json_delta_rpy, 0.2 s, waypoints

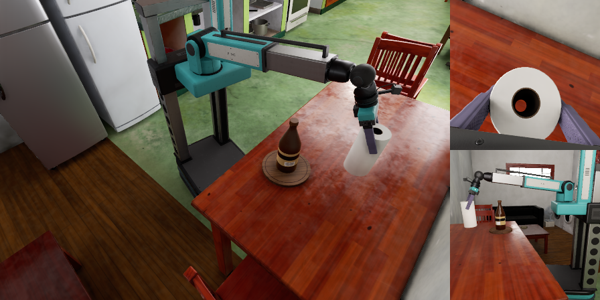R 865 249 1029, 37 22 -90, 52 -86 0, 95. Camera 1172 -548 1711, -61 34 -72, 53 85 -5

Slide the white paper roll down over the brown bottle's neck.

{"arm": {"position": {"x": -44.8, "y": -40.4, "z": 82.8}, "rotation": {"roll": 0.1, "pitch": -0.4, "yaw": 1.2}}}
